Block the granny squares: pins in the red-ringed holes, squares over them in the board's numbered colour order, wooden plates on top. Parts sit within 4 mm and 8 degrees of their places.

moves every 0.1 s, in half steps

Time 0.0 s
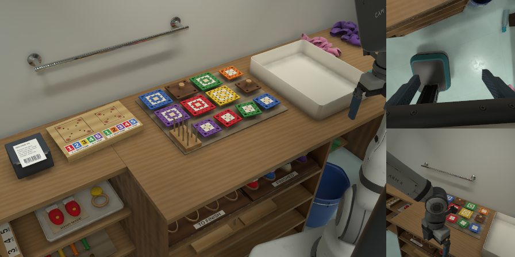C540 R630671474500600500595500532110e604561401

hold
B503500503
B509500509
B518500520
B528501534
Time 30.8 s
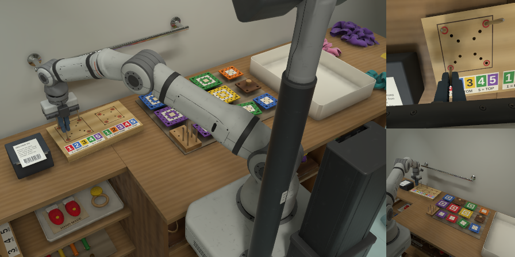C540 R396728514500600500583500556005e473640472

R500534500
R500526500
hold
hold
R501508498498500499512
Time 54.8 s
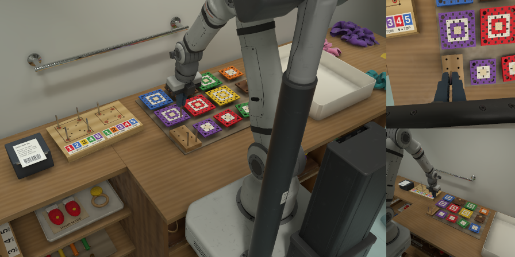C540 R492707529489598516583500556005e532581465

R396502551
R397500549
R395500548
R394500550
R395500548
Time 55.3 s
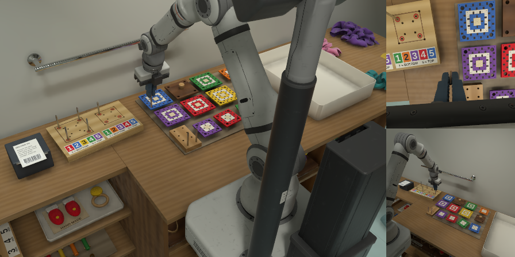C540 R465707542490598515583500556005e518592475

R397506549
R398514548
R401528547
R403538546
R410548543
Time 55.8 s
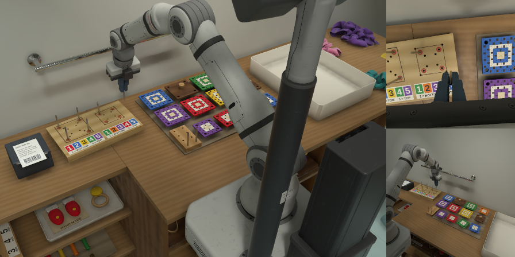C540 R439712555490598515583500556005e502611486

R422552539
R449550525
R477542511
R493524503
hold
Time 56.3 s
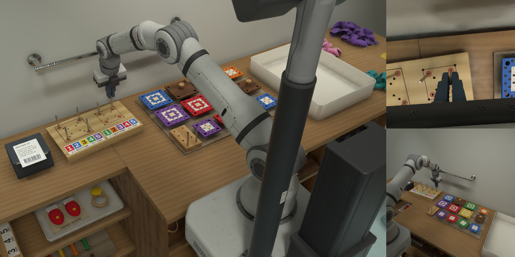C540 R428724561489598516583500556005e493627491

hold
hold
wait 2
R500512500
R501524498
R500532500
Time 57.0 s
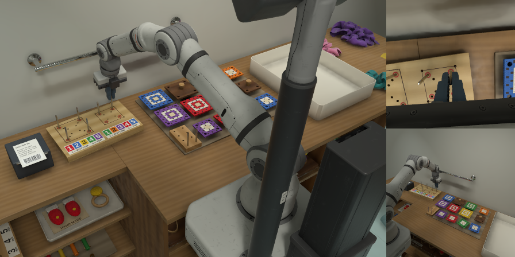C540 R428726561489598516583500556005e493629491

R500530500
R502534501
R502536501
R502526501
hold
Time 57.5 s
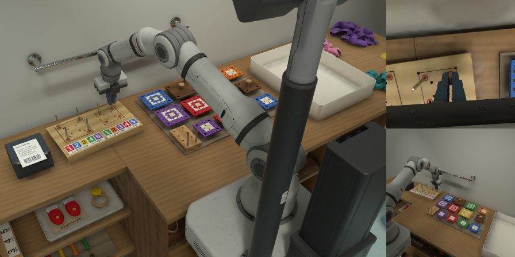C540 R427731561488598516583501556005e492631492

hold
R500510500499502497512
R500502500
R502500501
hold
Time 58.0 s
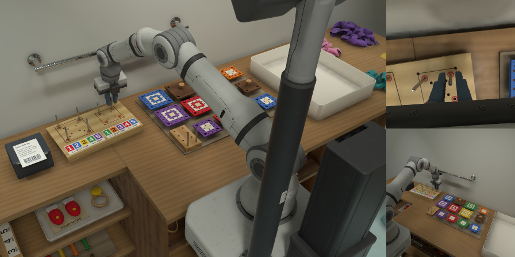C540 R428731561490598516583500555017e492632492

hold
hold
hold
hold
R501482498
R502462497
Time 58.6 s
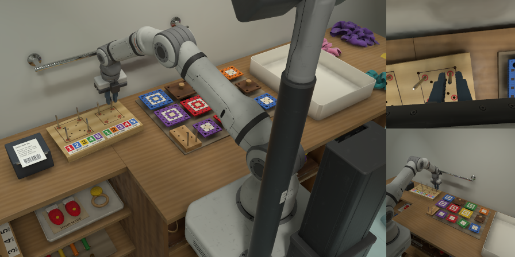C540 R428729561490598516583500555017e492631492

R516438489
R535432477498500499500
R562450460497500498500
R583480445493500496500
R594496438493500496500
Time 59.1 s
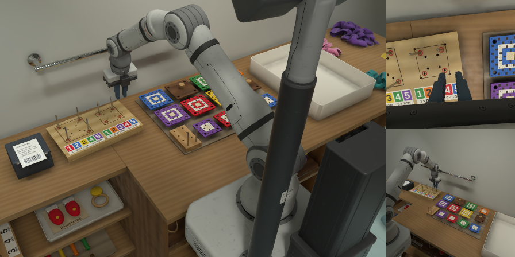C540 R439718553491599514583500555017e500614486

R597500438493500496500
R598500436494500494500
R597500438494500494500
R597500438493500496500
R597500438491500495500
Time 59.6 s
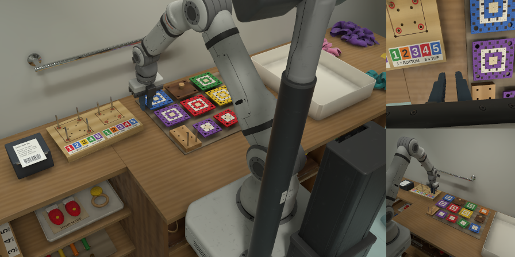C540 R464718536494599509583500555017e512597478

R595500436491500495500
R594500438494500494500
R595500436494500494500
R596498439493500496500
R592498442493500496500
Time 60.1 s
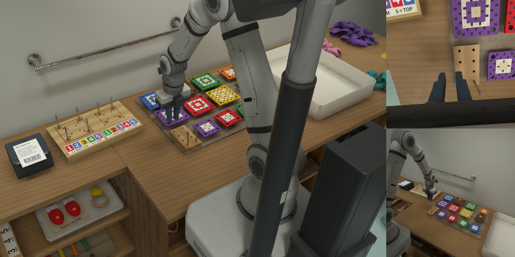C540 R491718518498600503583500555017e524587471

R585502446493500496500
R560512459
R535520477498500496500
R515516491
hold
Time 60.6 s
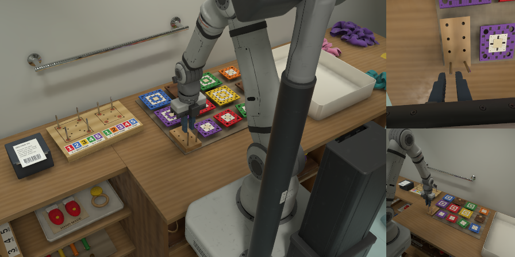C540 R502721511500600500583500555017e530584468

hold
hold
R500512500
R500524500
R499534502
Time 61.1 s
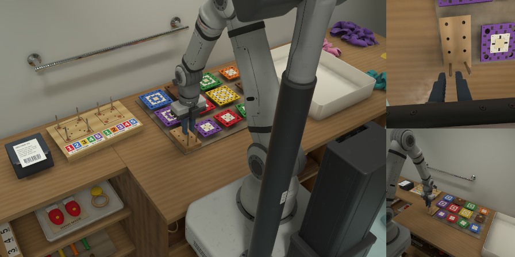C540 R502724511501600500583500555017e528585470

R499536502
R500534500
R500528500
R500516500
hold
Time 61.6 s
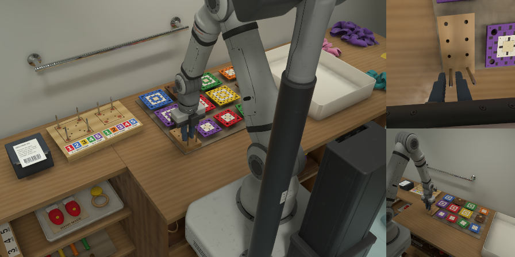C540 R502731511501600500583500555017e525589475

hold
R500498500500500500483
hold
R500500500
hold
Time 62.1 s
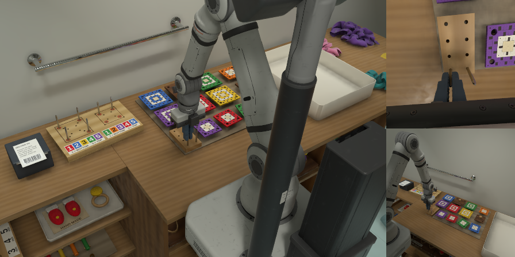C540 R502731511501600500583500555005e525589475

hold
hold
R500484500
R500464500
R500440500
R498424499
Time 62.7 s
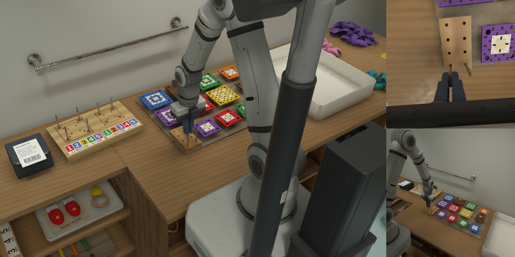C540 R502722511501600500583500555005e528585471

R485412505
R467412512
R436440524
R411474534
R396496539
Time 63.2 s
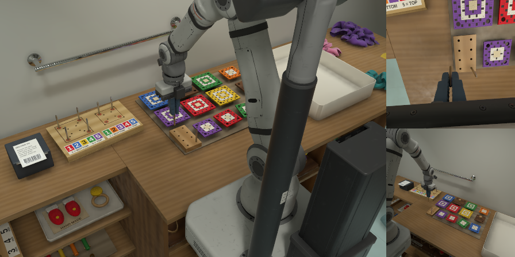C540 R490707515501600500583499555005e529582464

R393500540
R394500538
R394500538
R394500538
R396502539
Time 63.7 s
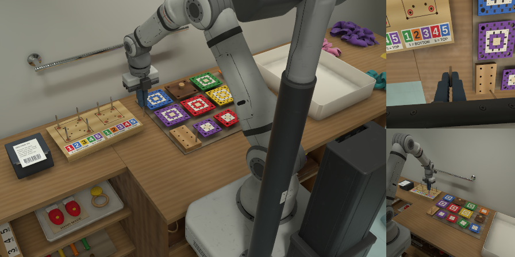C540 R460707527501600499583499555005e514592472

R396508539
R397518538
R400528537
R404538535
R412548533
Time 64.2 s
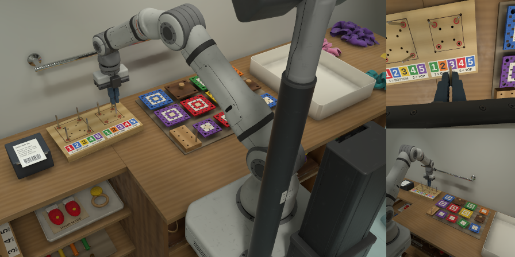C540 R434714537501600499583499555005e497611481

R423552530
R449548518
R476542509
R496524502
hold
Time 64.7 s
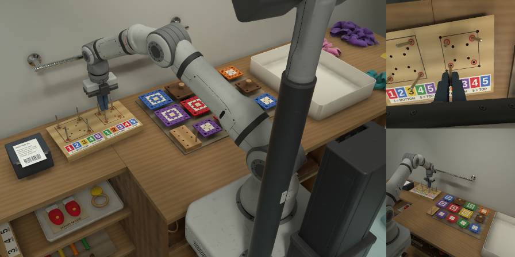C540 R425724541501600500583500555005e489626485

hold
R500498500
hold
R500502500
R500512500
R500524500
R500530500
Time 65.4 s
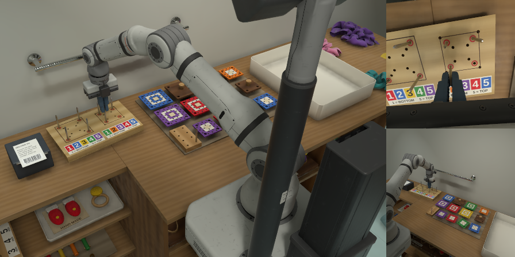C540 R425726541501600500583500555005e488628486

R501530498
R500534500
R500538500
R500528500
hold
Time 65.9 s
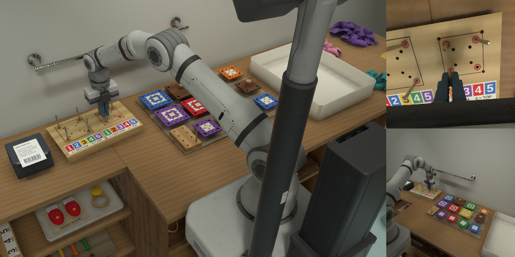C540 R425731541501600500583500555005e487630487

hold
R500508500500500500512
R501502498
R501500498
hold
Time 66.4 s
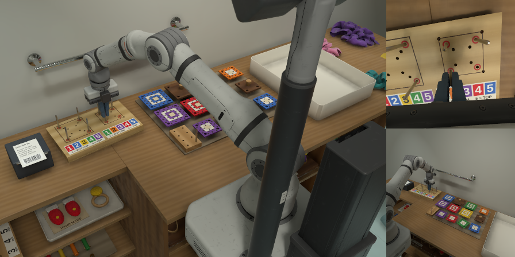C540 R425731541501600500583500555005e488630486

hold
hold
hold
hold
R499480502
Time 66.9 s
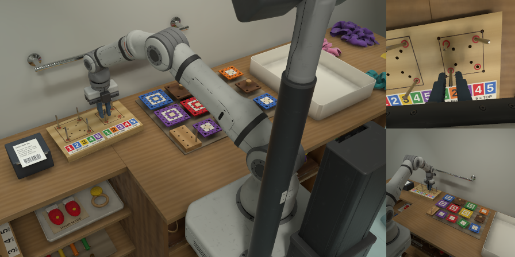C540 R425731540501600500583500555017e488630486

R503460499
R519438495
R540432489
R570450482
R594480473
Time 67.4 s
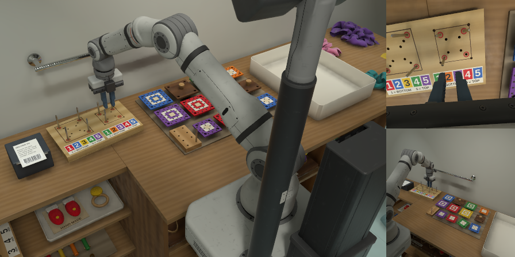C540 R433718538500600500583500555017e494616483

R608498470
R609500468498500499500
R609498468
R608498470
R608500470
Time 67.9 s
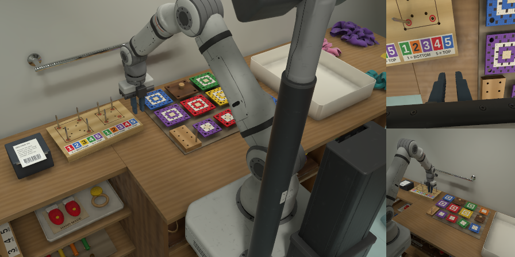C540 R461718530500600500583500555017e509599478

R608500470
R609500471
R609500471500500500500
R608500470
R606498469
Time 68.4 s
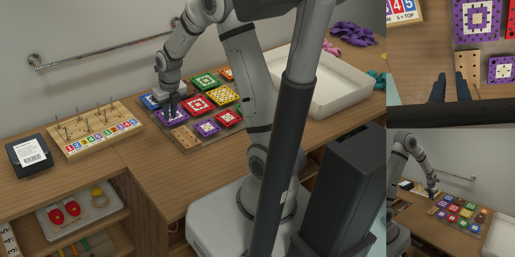C540 R486718523500600500583500555017e524588473

R603498469
R596502474
R568512481
R540520489
R515516495
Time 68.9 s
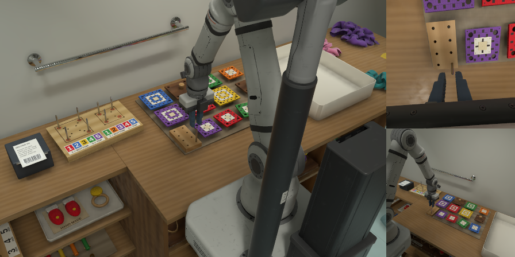C540 R509720516500600500583500555017e533584471

R504506500
hold
hold
R500510500
R500522500
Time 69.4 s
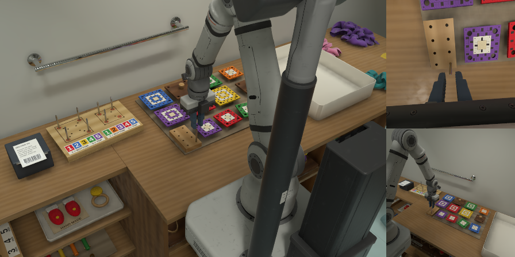C540 R510721516500600500583500555017e533584472

R500534500
R500538500
R500534500
R500528500
R500516500
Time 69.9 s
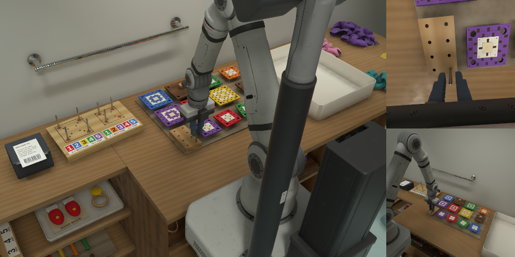C540 R510730516500600500583500555017e530589478

hold
hold
R500498500500500500483
R500500500
hold
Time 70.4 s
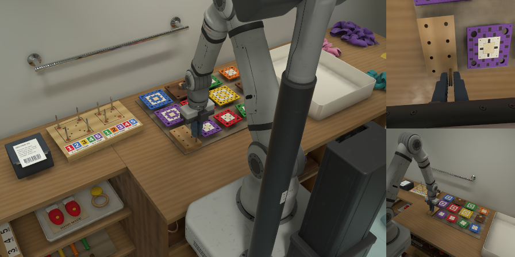C540 R510731516500600500583500555006e530589478

hold
hold
hold
R500484500
R500464500
R501442498
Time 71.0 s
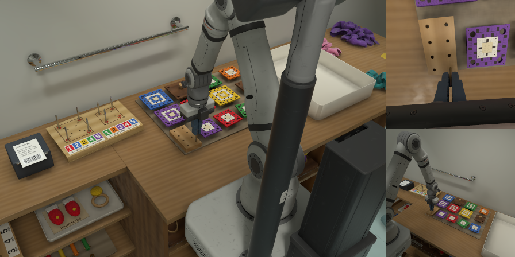C540 R510727516500600500583500555005e531587476

R498428499
R487414506
R471412513
R440438524
R414472537
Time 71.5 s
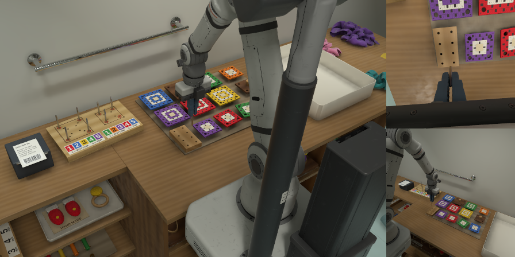C540 R503708518500600500583500555005e535580464

R399494546
R398498548
R400500544
R398500543
R398502543
